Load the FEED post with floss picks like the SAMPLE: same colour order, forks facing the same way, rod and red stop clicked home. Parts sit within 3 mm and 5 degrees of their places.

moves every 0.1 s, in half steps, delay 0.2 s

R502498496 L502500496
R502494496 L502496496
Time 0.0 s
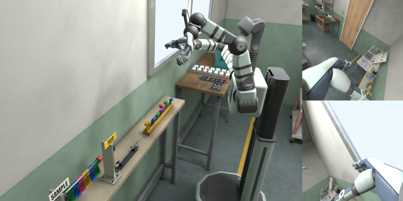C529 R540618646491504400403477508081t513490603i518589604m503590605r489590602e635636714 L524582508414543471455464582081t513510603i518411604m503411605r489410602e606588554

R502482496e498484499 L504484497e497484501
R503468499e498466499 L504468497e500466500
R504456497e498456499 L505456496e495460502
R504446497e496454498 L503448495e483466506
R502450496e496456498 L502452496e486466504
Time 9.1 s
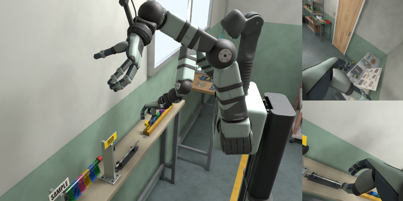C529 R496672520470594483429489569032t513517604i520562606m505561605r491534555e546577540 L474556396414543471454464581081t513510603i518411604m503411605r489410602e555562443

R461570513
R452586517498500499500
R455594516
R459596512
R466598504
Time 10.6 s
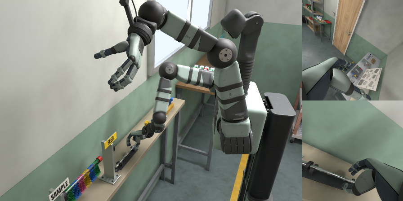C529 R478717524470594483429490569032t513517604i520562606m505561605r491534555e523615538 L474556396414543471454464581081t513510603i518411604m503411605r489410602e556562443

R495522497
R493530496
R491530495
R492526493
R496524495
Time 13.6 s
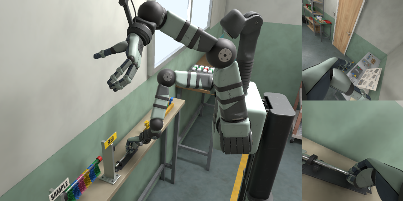C529 R474724522470594483429490569000t514538603i520544604m506541605r491534553e521622535 L473556396414543471454464581081t513510603i518411604m503411605r489410602e556562443

R498424499506500517500t500509496i499495498r500500498
R496422498507500520500t501511495i498493497m499494496r500500498
R497420496507502520500t501512495r500501498
R497422496507502520500r500501498
R497434496505500519500m499494497r500501498
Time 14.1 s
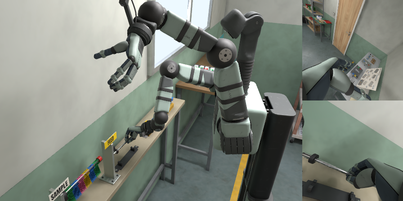C529 R473702521455589489432474569000t514538603i519544605m506540604r491534550e524609532 L474556396414543471454464581081t513510603i518411604m503411605r489410602e556562443

R499450497504500514500r500501498
R503474499502500508500
R502492501r500501499
hold
hold
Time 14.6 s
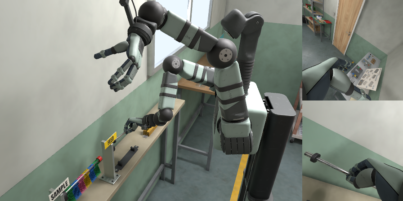C529 R472691520446584491435465568000t514538603i519544605m506540604r491536547e526604528 L474556396414543471454464581081t513510603i518411604m503411605r489410602e555562443

hold
hold
R505498503
hold
hold
hold
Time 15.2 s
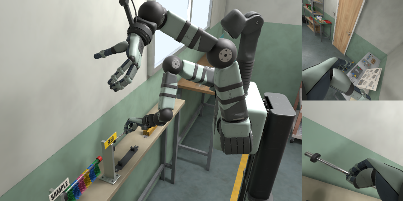C529 R472692521446584492435465568000t514538603i519544605m506540604r491536547e526604528 L474556396414543471454464581081t513510603i518411604m503411605r489410602e556562443

R501498494504488497500
R499498486506478497500
R500498491504482497500
hold
hold
R503498499
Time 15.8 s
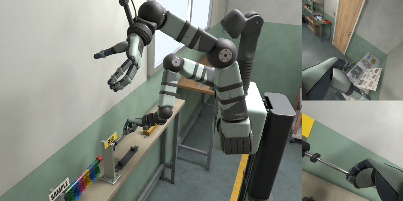C529 R471692519449585488427465559000t514538603i519544605m506540604r491536547e527602531 L474556396414543471454464581081t513510603i518411604m503411605r489410602e555562443

hold
hold
hold
R503498499
hold
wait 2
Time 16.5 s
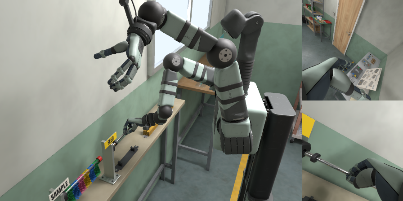C529 R471692519449585488427465559000t514538603i519544605m506540604r491536547e527602531 L474556396414543471454464581081t513510603i518411604m503411605r489410602e555562443

R501498498
R499498497499500502500
R498500495
R498500492
R499498490
R499498490
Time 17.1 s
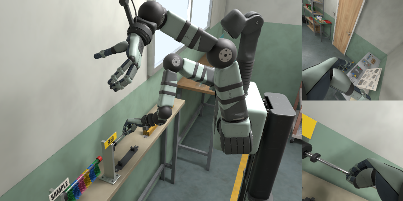C529 R470692517448585488427464559000t514538603i519544605m506540604r491536547e527602530 L474556396414543471454464581081t513510603i518411604m503411605r489410602e555562443

hold
hold
R503498499
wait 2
R496498486t501510496i499494498m499495497
R489498474497500501500t500507497i500496498m499497498
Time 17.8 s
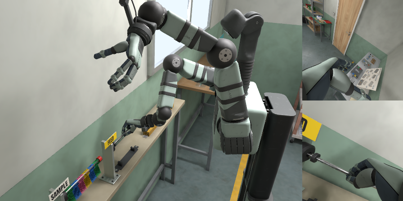C529 R470692516448585488427464559000t514538603i519544605m506540604r491536547e527603529 L474556396414543471454464581081t513510603i518411604m503411605r489410602e556562443

R486498463497496505500t500503499i500498499m500499499e493518501
R482496458497492510500t500499500i499500500m501500500e489528503
R480494454496492511500i499501500m501500500e491526495
R480492453495492513500m500501500e491526495
R483494456496492511500t500500499i500501500e491526500
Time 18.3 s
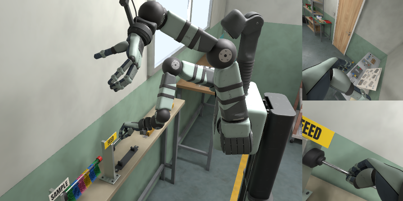C529 R465691507445582484427462557000t514535603i519545605m506541605r491536547e525608527 L474556396414543471454464581081t513510603i518411604m503411605r489410602e555562443

R485496464497492510500t499497501i501501500m499500500r500497509e494520494
R489496471t500502500i500498500m499497500r500497508e496516495
R492496477t501507498i500496499m499495499r500499504e496514498
R497496489m500496499r500500498e497508501
R502498496t502508497m500496498
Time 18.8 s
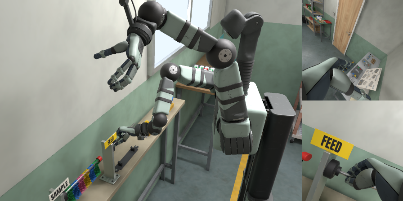C529 R460690497440577479427458554000t513532604i519547605m505542605r491534553e524612526 L474556396414543471454464581081t513510603i518411604m503411605r489410602e555562443

Rt502509497i499496498r500500498
Rt502510496m499496497r500500498
Rr500500498
R501496494i499495499r500501498
R500496491t503509497m500496498r500501498
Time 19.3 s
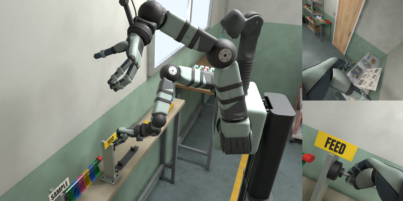C529 R460690496440577479427458554000t513534604i519546605m505540605r491534551e524613526 L474556396414543471454464581081t513510603i518411604m503411605r489410602e555562443

R499496490r500501498
R498496487e496512503
R498496487t503510497r500501499e495514509
R498496487i500495498r500501499e496512507
R498496487m499495498
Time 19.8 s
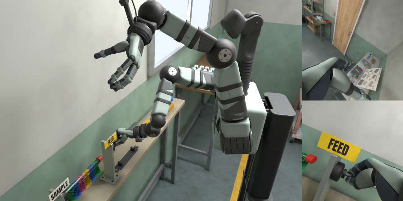C529 R459691494440577479427458554000t513535604i519546605m506540605r491535548e523614526 L474556396414543471454464581081t513510603i518411604m503411605r489410602e555562443

R497494485
R497494480
R496496477
R494496474
R495494472t501510496
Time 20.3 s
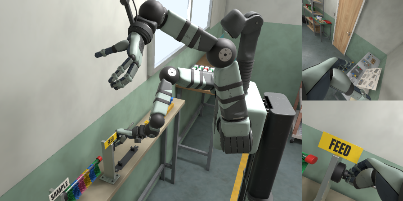C529 R458691494440578480427458554000t513534604i519544605m505539605r491536547e523616526 L474556398414543471454464581081t513510603i518411604m503411605r489410602e555562443

R493494467
R491494463e497512496
R490494460e496516500
R500500491500500500500e502494496 B500500500
hold
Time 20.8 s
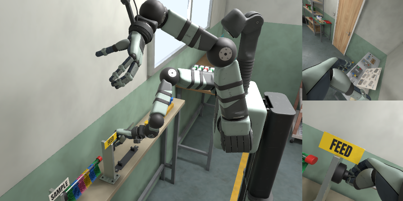C529 R457691493440578481427458554000t511533604i518542604m505539605r491536547e523618526 L474556399414542471454464582081t513510603i518411604m503411605r489410602e555562443

hold
hold
hold
hold
R511498504499498502500t501507498i500499500m500498499
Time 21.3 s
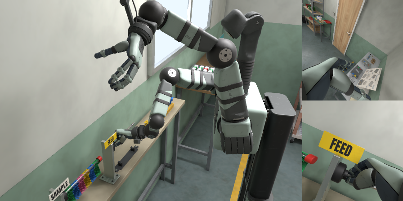C529 R457691494440578481428458554000t512533604i519543604m505539605r491536547e523617525 L474556397414543471454464581081t513510603i518411604m503411605r489410602e555562443

R523498524499496502500t500502500m500499500
R530496544499496502500t499499500i499499499m500501500
R539494558t499498500i499499499
R542494564i499499499m500501499
R541494566t499498500i500499499
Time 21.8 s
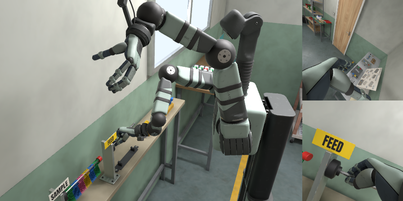C529 R462691501440577479427457553000t513532604i519547605m505541605r491536547e523614532 L473557395415543471454464581081t513510603i518411604m503411605r489410602e555562443

R544490565t500496500i500500499m500502499
R549484568t500492500i500505499m500509499r500499503
R556476572t500490500i500510499m499515497r500498505e519456536
R564472579t500488500i500514500m499516496r500498506e525436509
R564472583501500498500t500488500i500513500m499516497r500499505e531434510
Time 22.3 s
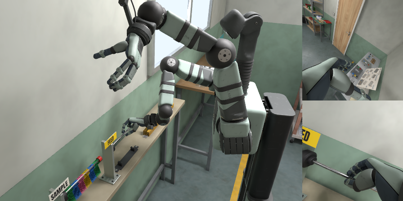C529 R474687520440577479427458553016t512525604i520553604m505553605r491535550e526607544 L473556396414543471454464581081t513510603i518411604m503411605r489410602e555562443

R559474583505502496500i500507501m500508501
R552482584508502493500t500496500m501501502r500500502
R546492582512502491500
R542496573512502491500e567454585
R537500562512502491500e569466582
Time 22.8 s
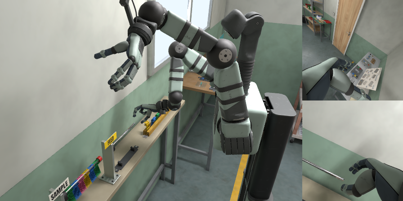C529 R488682543443581484425458551039t512513604i520565606m505566605r491534555e538591556 L473556397414543471454464581081t513510603i518411604m503411605r489410602e555562443

R533500552511500492500e565482577
R531502551511500492500e566500582
R529506555511500492500e564522590
R530510558511500492500e563536588
R532516566514500492500e567546585
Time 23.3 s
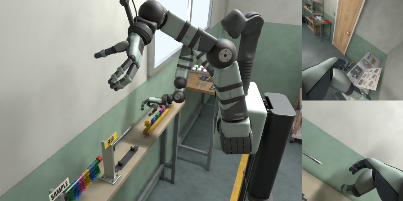C529 R498683560450586493423459549039t512513604i520565606m506565605r491534555e556589580 L474556397414543471454464581081t513510603i518411604m503411605r489410602e555562443

R538528576516500491500e570554580
R542536581517500489500e566554562
R543542579516502491500e554550546
R542546578518502492500e540548536
R539550574518502492500e528546527
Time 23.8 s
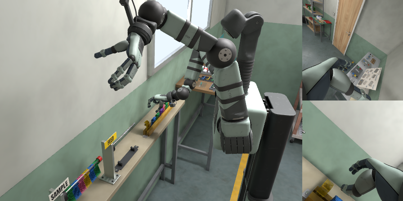C529 R508692581458590506420460544039t512513604i520565606m506565605r491534555e574602599 L474556397414543471454464581081t513510603i518411604m503411605r489410602e555562443

R533544564516500493500e521532521
R526534549511500492500e515524510
R517520528506502497500e507512508
hold
hold
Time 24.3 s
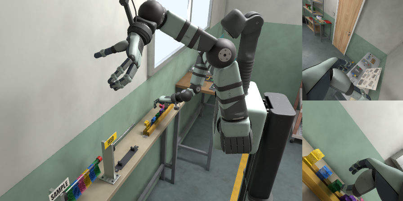C529 R516702597464592517417460540039t512513604i520565606m506565605r491534555e580610603 L474556397414543471454464581081t513510603i518411604m503411605r489410602e555562443

R502496496
R501498498
hold
R499508497
R496522500503500499500t500501500i500499500
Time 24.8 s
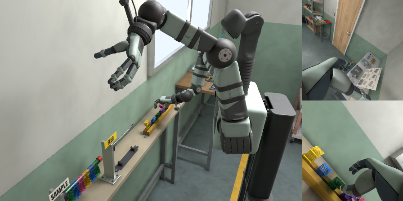C529 R516703597464592517418460540039t512513604i520565606m506565605r491534555e580611604 L474556397414543471454464581081t513510603i518411604m503411605r489410602e555562443

R496530503t500504500i500496500m500497500
R496532503i500498500m500499500
R495530502t501508499i500496499m500497499r500500499
R496526500t500501500i500499500m500498500r500500501
R498516499t500502500i500497500r501500500e501522503
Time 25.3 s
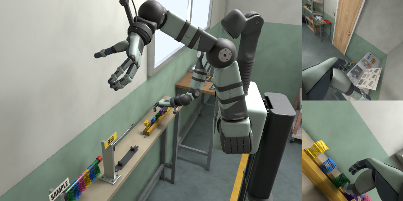C529 R514711599464592518418460540032t513518604i520562605m506563605r491534555e579620606 L474556397414543471454464581081t513510603i518411604m503411605r489410602e555562443

R501506498t500498501i500500501m500500501r500500501
Ri500501500m500500501
Rt500499500i500499500
Rt500504500i500495500m500496500
Rt500506500i500494500m500494500
Ri500494500m500494500
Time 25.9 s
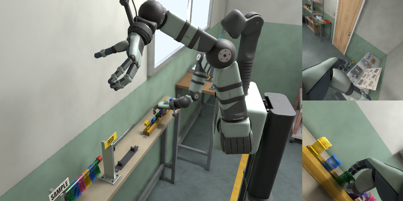C529 R514713599464591518418460540030t513518605i520560606m506562606r491534556e579623606 L474556397414543471454464581081t513510603i518411604m503411605r489410602e555563443

Rt500505500i500494500m500494500
Rt500505500i500494500m500494500
Rt500500499i500499500m500494500
Rt500503499i500497499m500498499
Rt501508498i499495498m499497498r500500499
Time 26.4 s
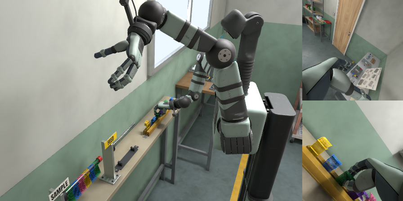C529 R514713599464591518418460540017t513524605i520553606m506554606r491534556e579623606 L474556397414543471454464581081t513510603i518411604m503411605r489410602e555563444

Rt501513497i499494498m499497498r500500497
Rt501514496i499494498m500495498
Rm500495498
Rt501512497i499493498r500500498
Rr500500498
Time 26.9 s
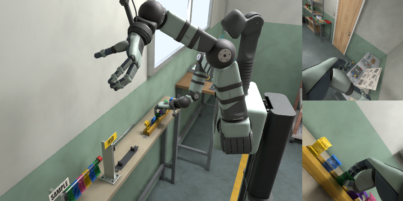C529 R514713599464592518418460540014t513525604i520552606m505552605r491534553e579623606 L474556397414543471454464581081t513510603i518411604m503411605r489410602e555563444

hold
Rr500500498
R501484498
R501460498r500501498
R498438495
R499422490
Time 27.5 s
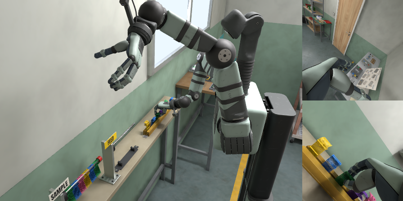C529 R514712599464592518418460540014t513525605i520551606m505552605r491534550e580622606 L474556397414543471454464581081t513510603i518411604m503411605r489410602e555563444

R491418475499500497500r500501498
R478422453497500494500
R469442437495500488500
R463470427493500484500
R457486421492502482500
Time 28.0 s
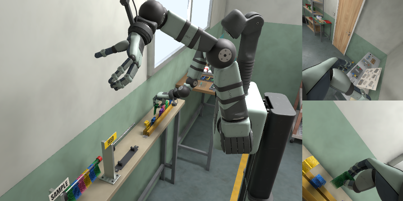C529 R510691592467593516416463540014t513525605i520551606m505552605r491535547e572591591 L474556397414543471454464581081t513510603i518411604m503411605r489410602e555563443

R452492414491502479500
R450492408491502479500
R451494407490502481500
R451498407488502480500
R450502408488502480500
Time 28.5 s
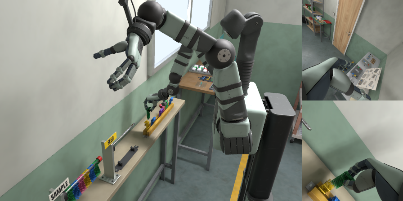C529 R498688571482598510412480542014t513525605i520551606m505552605r491535547e552579563 L473556397414543471454464581081t513510603i518411604m503411605r489410602e555563444

R452504414490500481500
R463504431493500484500
R474502451494500490500
R490500476
R500498496
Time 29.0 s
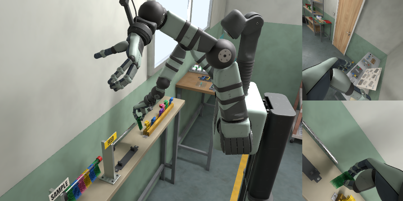C529 R486689547500600501410500544014t513525605i520551606m505552605r491535547e543580544 L473556397414543471454464581081t513510603i518411604m503411605r489410602e555563444

hold
hold
hold
hold
R499500502
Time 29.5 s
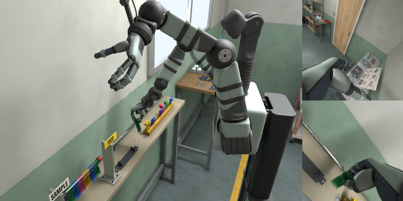C529 R484689544502600499410502544014t513525605i520551606m505552605r491535547e543581542 L474556397414543471454464581081t513510603i518411604m503411605r489410602e555562443

hold
hold
hold
R501496498504502502500
R499496493505506503500
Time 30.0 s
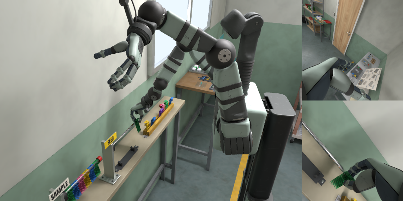C529 R484689544502600499410502544014t513525605i520551606m505552605r491535547e542581542 L474556397414543471454464581081t513510603i518411604m503411605r489410602e555563444

R497496489505506503500
R497498489504504502500
R499498490
R499498490
R498498492
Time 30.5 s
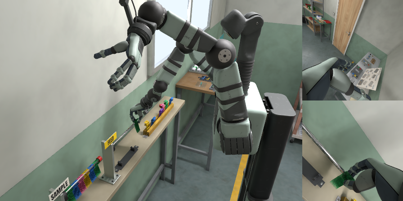C529 R483689542500600503412499547014t513525605i520551606m505552605r491535547e541581537 L474556396414543471454464581081t513510603i518411604m503411605r489410602e555563444

R498500492
R498500492
R499500490
R499498490501500498500
R498498492
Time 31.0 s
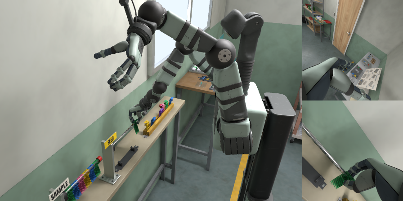C529 R481689540500600503412499547014t513525605i520551606m505552605r491535547e541582535 L474556397414543471454464581081t513510603i518411604m503411605r489410602e555563444

R496498491499500497500
R496500491497500496500
R498500492497500496500
R498498492497500496500
R498498492
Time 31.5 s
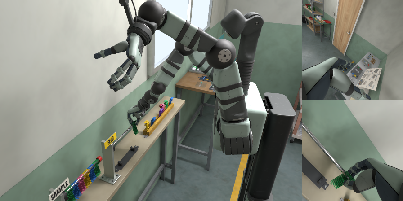C529 R480689537504600502412502547014t513525605i520551606m505552605r491535547e540583534 L474556397414543471454464581081t513510603i518411604m503411605r489410602e555563443

R499500490498500499500
R499498490
R496498491
R498498492
R499500490
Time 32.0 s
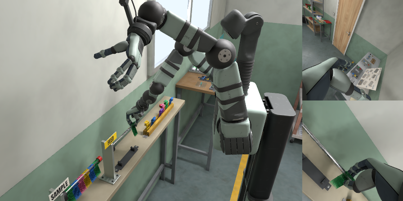C529 R479689535505600501412504547014t513525605i520551606m505552605r491535547e540583534 L474556397414543471454464581081t513510603i518411604m503411605r489410602e555563443

hold
hold
R502498501500500500500
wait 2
R502500501
R504502502
R503504504
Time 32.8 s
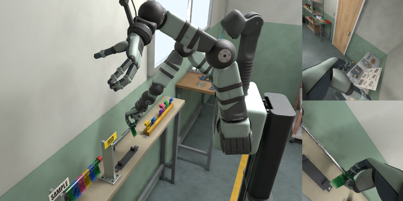C529 R478689533505600501412504547014t512525605i520551606m505552605r491535547e539584532 L474556397414543471454464581081t513510603i518411604m503411605r489410602e555563443

R501504503t501511497i499494498m500496499r500501500
R502504501t500505499i500497499m500498499
Rt500499500i500501500m500501500r500499500
Rr500499500
Ri500501500m500501500
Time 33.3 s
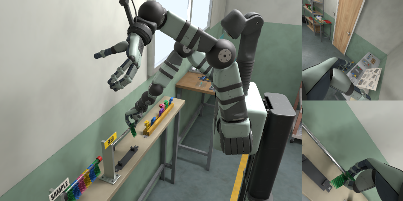C529 R478689534505600501412504547017t512524605i520552606m505553605r491536547e539584532 L474556397414543471454464581081t513510603i518411604m503411605r489410602e555562443

Rt500499500i500501500m500501500
Rt500498500i500502500m500502500
Rt500495500i500507500m500506500r500500501
Rt501493500i500510500m500507500r500499504
Rt501496500i500506500r500499506
Rt500499500r500499505
